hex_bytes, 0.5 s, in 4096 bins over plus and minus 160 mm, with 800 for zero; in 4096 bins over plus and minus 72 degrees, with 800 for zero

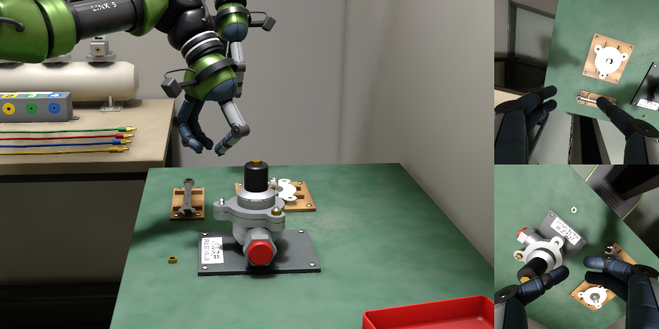R -55 305 966, 0 100 0, -76 0 65, 19, tips 0 -18 129, 12 17 131, -12 17 130. L -28 255 1245, 0 100 0, 24 0 -97, 58, tips 0 38 145, 12 -37 146, -12 -37 146. Base. Camera 457, 0 32 95, 100 0 0

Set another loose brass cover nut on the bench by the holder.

5FC5709FE7FB8057A2DA88008008008008008008008008008047FD8028008008008AA800800800800800800800800800800800800
